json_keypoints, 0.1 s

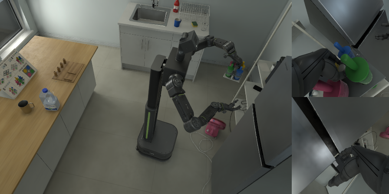R 580 -66 368, 67 53 52, 53 15 -83, 75, tips 12 -5 104, 20 83 105, 5 83 105, -8 34 55, -18 33 50. L 505 209 482, 18 -5 -98, -95 25 -19, 10, tips 14 -23 104, 13 -55 105, 5 -38 53, -9 -36 47, -18 -35 43. Base. Camera 158 -1256 1611, -17 62 -77, 95 32 5
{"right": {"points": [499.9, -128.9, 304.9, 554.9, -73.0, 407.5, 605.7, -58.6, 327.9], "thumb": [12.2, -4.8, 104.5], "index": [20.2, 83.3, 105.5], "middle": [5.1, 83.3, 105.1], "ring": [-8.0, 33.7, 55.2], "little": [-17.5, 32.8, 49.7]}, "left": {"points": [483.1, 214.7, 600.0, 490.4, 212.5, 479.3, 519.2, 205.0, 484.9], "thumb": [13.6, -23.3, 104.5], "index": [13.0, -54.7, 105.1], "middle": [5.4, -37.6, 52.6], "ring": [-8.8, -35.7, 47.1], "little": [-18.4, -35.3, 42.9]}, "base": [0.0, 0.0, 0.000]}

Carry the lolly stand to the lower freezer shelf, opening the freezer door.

{"right": {"points": [500.5, -129.4, 304.6, 555.6, -73.6, 407.2, 606.4, -59.0, 327.5], "thumb": [12.2, -4.3, 104.5], "index": [20.1, 83.0, 105.5], "ring": [-8.1, 34.0, 55.0], "little": [-17.3, 32.9, 49.2]}, "left": {"points": [483.9, 213.8, 601.4, 496.0, 210.5, 481.6, 515.0, 205.5, 485.3], "thumb": [13.6, -35.3, 101.5], "index": [14.9, -43.9, 102.0], "middle": [5.4, -37.1, 53.3], "ring": [-8.5, -35.6, 46.9], "little": [-18.1, -35.3, 42.8]}, "base": [8.7, -2.8, -0.027]}
